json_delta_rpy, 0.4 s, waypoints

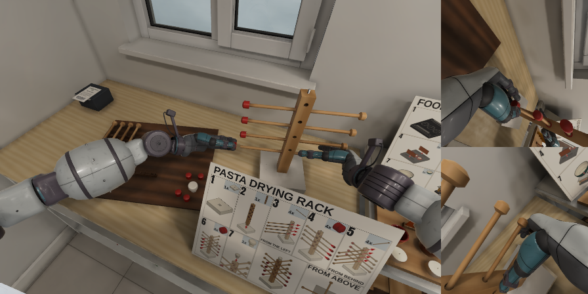R 735 -143 136, 41 83 -38, 69 -56 -46, 119, tips 21 -14 152, 30 130 153, 6 130 155. L 688 136 135, 12 -99 0, -70 -8 71, 12, tips 21 -42 153, 34 -74 154, 8 -75 154. Base. Head 17 48. Camera 189 22 686, 64 19 -74, 29 -96 0

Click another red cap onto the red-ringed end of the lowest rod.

{"right": {"position": {"x": 0.0, "y": 0.1, "z": 0.1}, "thumb": {"thumb_x": -0.1, "thumb_y": 0.1, "thumb_z": 0.3}, "index": {"index_x": -0.2, "index_y": 0.1, "index_z": 0.2}, "middle": {"middle_x": 0.1, "middle_y": -0.7, "middle_z": 0.0}}, "left": {"position": {"x": 0.5, "y": -4.2, "z": 0.0}, "rotation": {"roll": 0.2, "pitch": 0.0, "yaw": 0.0}, "grip": 0.00, "thumb": {"thumb_x": 0.6, "thumb_y": -8.7, "thumb_z": -2.2}, "index": {"index_x": -1.7, "index_y": 4.1, "index_z": -0.7}, "middle": {"middle_x": 0.7, "middle_y": 3.5, "middle_z": -0.9}}, "base": {"forward": 0.0, "left": -0.1, "turn_left": 0.0}}
